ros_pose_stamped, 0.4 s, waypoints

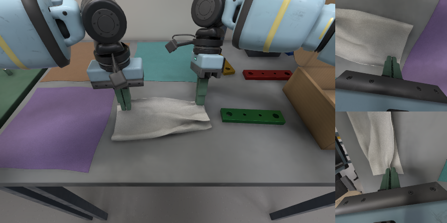R 531 -88 28, -42 4 -91, 91 8 -41, 2. L 513 110 27, -8 -1 -100, -9 100 0, 2. Base. Head 0 50. Camera 221 0 347, 64 0 -77, 0 -100 0
right_pose: {position: {x: 0.5307, y: -0.0877, z: 0.0276}, orientation: {x: -0.667, y: -0.714, z: 0.130, w: 0.170}}
right_gripper: {position: 0.0024}
left_pose: {position: {x: 0.5127, y: 0.1099, z: 0.0272}, orientation: {x: 0.046, y: -0.998, z: 0.002, w: 0.039}}
left_gripper: {position: 0.0020}
base: {forward: 0.0000, left: 0.0000, turn_left: 0.000}
head: {pan: 0.000, tilt: 0.872}

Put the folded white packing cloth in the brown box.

right_pose: {position: {x: 0.5328, y: -0.0879, z: 0.0277}, orientation: {x: -0.666, y: -0.713, z: 0.133, w: 0.172}}
right_gripper: {position: 0.0224}
left_pose: {position: {x: 0.5128, y: 0.1098, z: 0.0272}, orientation: {x: 0.045, y: -0.998, z: 0.002, w: 0.042}}
left_gripper: {position: 0.0220}
base: {forward: 0.0000, left: 0.0001, turn_left: 0.000}
